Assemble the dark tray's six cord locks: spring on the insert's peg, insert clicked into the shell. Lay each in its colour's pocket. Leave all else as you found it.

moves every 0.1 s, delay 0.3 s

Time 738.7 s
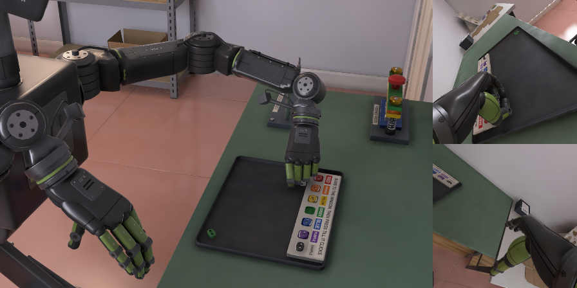C531 R461643421500600500594500466096t515488623i521606624m504606625r487607622l472604602e384626384 L543694539499600495521505598000t518464606i518442608m507457574r491460566l479461560e490641604

Lt500496498i501504498m500500498r500500498l500500499
Lt500500501i500500501m500500501r500500501l500500501
Li500498502
Lt500501502i499497502
hold
hold
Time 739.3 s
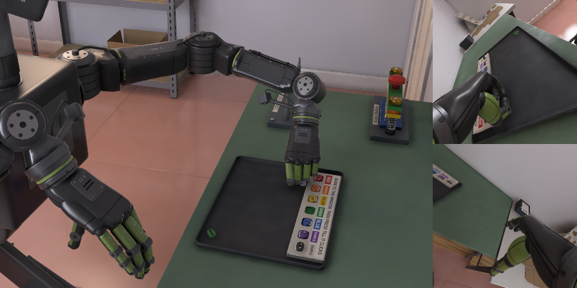C531 R461643421500600500594500466096t515488623i521606624m504606625r487607622l472604602e384626384 L543694539499600495521505598000t518463605i519445607m507457574r490460566l479461560e490641604

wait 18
L500498500
hold
hold
L499499500
hold
hold
hold
hold
hold
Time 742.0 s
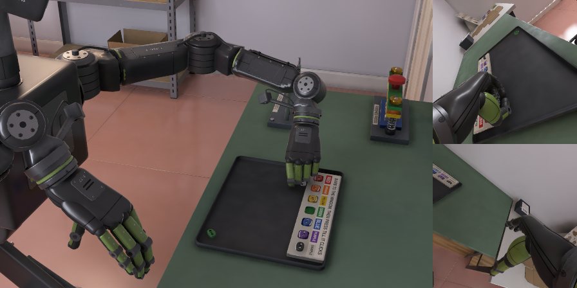C531 R461643421500600500594500466096t515488623i521606624m504606625r487607622l472604602e384626384 L543694539499600495521505598000t518463606i518443608m507457574r490460566l478461560e490641604

hold
L499499500500499500500
hold
L499499501
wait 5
Lt500495500i501505500
hold
Lt500495500i501505500
Lt500500499i500502499
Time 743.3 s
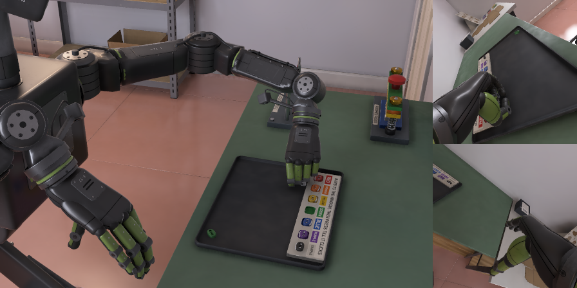C531 R461643421500600500594500466096t515488623i521606624m504606625r487607622l472604602e384626384 L543694539498600495520505598000t518462607i519444608m507457574r490460566l478461560e490641604

Lt500498498i500503498m500500498r500499498l500500498
Lm500500497r500500497l501500497
Lt500497498m500500497
Lm500500497r500500497l501500497
hold
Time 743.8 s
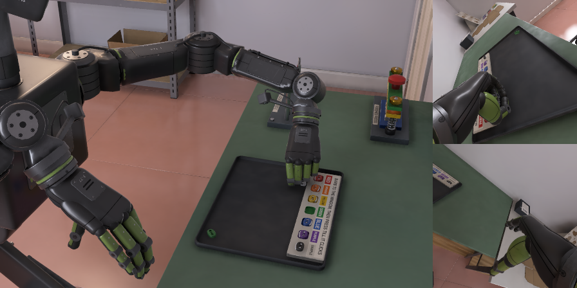C531 R461643421500600500594500466096t515488623i521606624m504606625r487607622l472604602e384626384 L543694539498600495520505598000t517460607i519447609m507457573r490460565l478461558e490641604

L499499500501500501500m500500497r500499498l500499498
L500498500501499503500
L501498499502499504500
L502499499502499505500
L501499499502499504500
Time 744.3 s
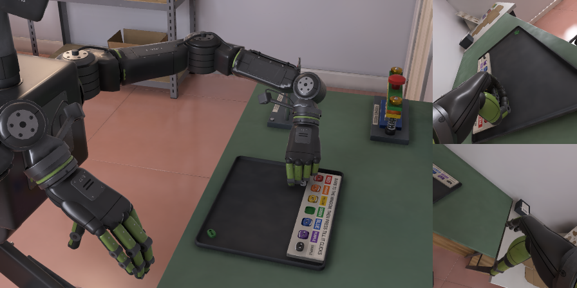C531 R461643421500600500594500466096t515488623i521606624m504606625r487607622l472604602e384626384 L543694539496600496519505598000t517460606i519447609m507456569r490459561l479460555e491641603

L501499500501500502500
L501499500
L501499500
L501499500
hold
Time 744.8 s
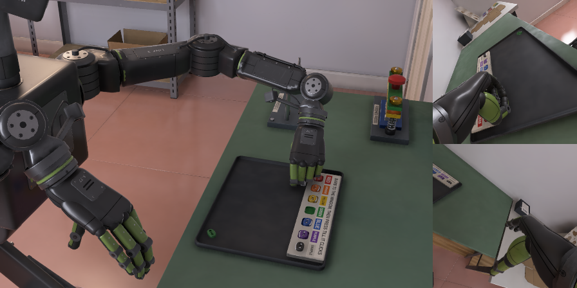C531 R461643421500600500594500466096t515488623i521606624m504606625r487607622l472604602e384626384 L544694538491600498518503598000t517460606i519447609m507457568r490459561l479460555e493641599

hold
L499499500
hold
hold
hold
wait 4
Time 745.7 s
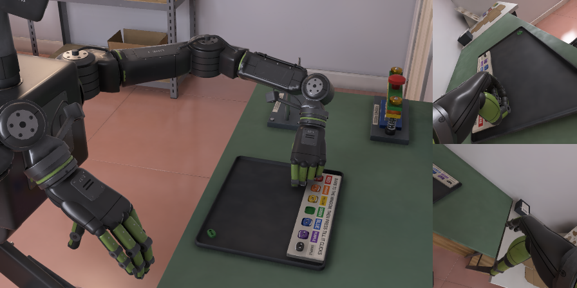C531 R461643421500600500594500466096t515488623i521606624m504606625r487607622l472604602e384626384 L545694538491600498518503598000t517460606i519447609m507457568r490459561l479460555e493641599

hold
hold
hold
hold
hold
hold
L500499501
hold
L500499500
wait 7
L500499500
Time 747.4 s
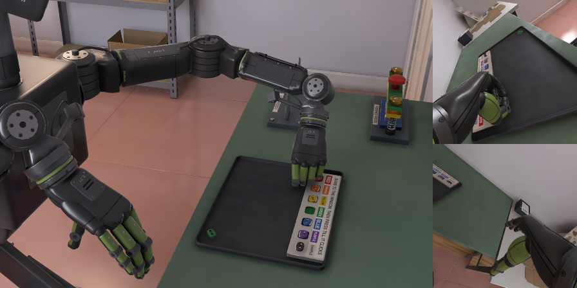C531 R461643421500600500594500466096t515488623i521606624m504606625r487607622l472604602e384626384 L545694538491600498518503598000t517460606i519447609m507456568r490459561l479460555e493641598

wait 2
L500499500
hold
L500499500
L500499500
L500499500
L500499500
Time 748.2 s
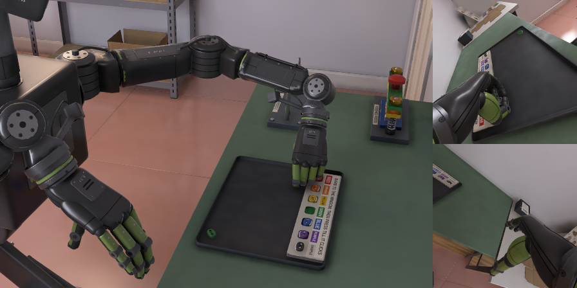C531 R461643421500600500594500466096t515488623i521606624m504606625r487607622l472604602e384626384 L545694538491600498518504598000t517460606i519447609m507456568r490459561l479460555e493641598

hold
hold
hold
hold
hold
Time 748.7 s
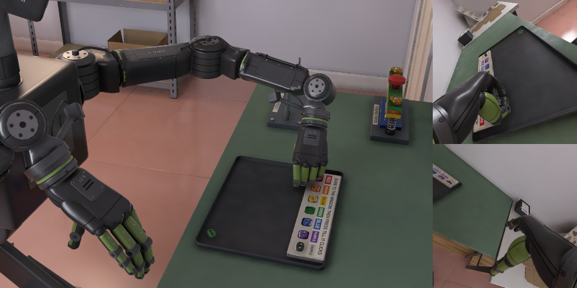C531 R461643421500600500594500466096t515488623i521606624m504606625r487607622l472604602e384626384 L546694538491600498518504598000t517460606i519447609m507457568r490459561l479460555e494641597

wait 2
L500499500
hold
L500499500
L500499500
L500499500
L500499500
L500499500
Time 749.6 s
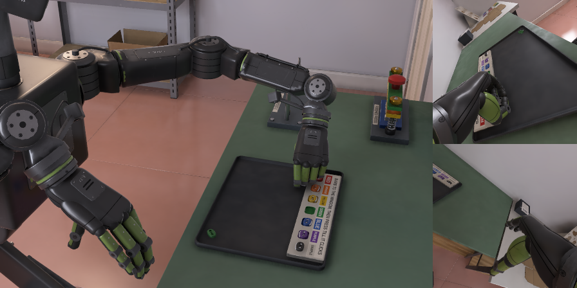C531 R461643421500600500594500466096t515488623i521606624m504606625r487607622l472604602e384626384 L546694538491600498518504598000t517460606i519447609m507456568r490459561l479460555e494641597

L500499500
hold
hold
hold
hold
